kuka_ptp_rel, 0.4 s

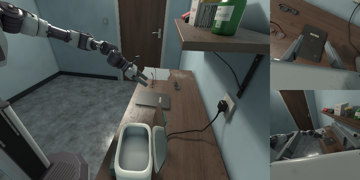R joints 71 39 -11 125 -67 13 -75, 449 -47 608, 25 97 -7, 97 -25 4, 104. L joints 44 54 -52 92 -29 -45 -89, 678 380 138, 77 13 -62, 16 -99 0, 68. Torso joints 832. Camera 772 -283 504, -20 82 -54, 97 23 -1

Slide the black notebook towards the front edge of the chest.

R: PTP_REL {A1 -0.03, A2 -0.02, A3 -0.04, A4 -0.11, A5 0.00, A6 0.01, A7 -0.11}
L: PTP_REL {A1 -0.42, A2 -5.38, A3 -3.98, A4 -12.30, A5 10.03, A6 6.10, A7 -8.26}
